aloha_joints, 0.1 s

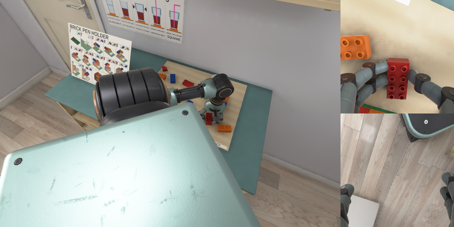R joints -27 19 100 17 -72 -67, 249 -332 654, 0 0 -100, 34 94 0, 126, tips 0 -75 146, 12 74 147, -12 74 147. L joints -4 38 106 39 -98 -18, 398 402 832, 0 0 -100, -89 46 0, 25, tips 0 22 144, 12 -20 146, -12 -20 146. Torso joints 747. Base. Head 71 55. Camera 75 68 1498, 19 54 -82, 94 -33 0
[-0.069, 0.671, 1.845, 0.678, -1.714, -0.306, 0.20, 0.000, 0.022, 0.144, 0.012, -0.020, 0.146, -0.012, -0.020, 0.146, -0.476, 0.325, 1.740, 0.304, -1.257, -1.163, 1.00, 0.000, -0.075, 0.146, 0.012, 0.074, 0.147, -0.012, 0.074, 0.147, 0.747, 0.000, 0.000, 0.000, 1.235, 0.968]

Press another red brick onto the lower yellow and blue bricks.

[-0.062, 0.698, 1.871, 0.708, -1.736, -0.284, 0.08, 0.000, -0.009, 0.129, 0.012, 0.005, 0.135, -0.012, 0.004, 0.135, -0.476, 0.325, 1.740, 0.304, -1.256, -1.163, 1.00, 0.000, -0.075, 0.146, 0.012, 0.074, 0.147, -0.012, 0.074, 0.147, 0.747, 0.000, 0.000, 0.000, 1.235, 0.968]
